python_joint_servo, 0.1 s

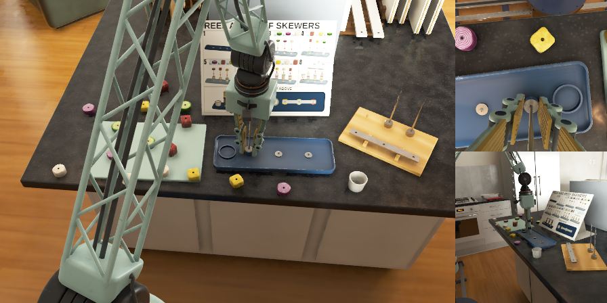R joints 21 36 120 0 24 -8, 634 -235 42, 0 0 -100, 23 97 0, 25. Torso joints 163. Camera -220 -251 1018, 65 6 -76, 9 -100 -1
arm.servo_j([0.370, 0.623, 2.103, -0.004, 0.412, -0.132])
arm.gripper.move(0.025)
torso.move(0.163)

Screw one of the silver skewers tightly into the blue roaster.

arm.servo_j([0.369, 0.624, 2.102, -0.006, 0.413, 0.211])
arm.gripper.move(0.000)
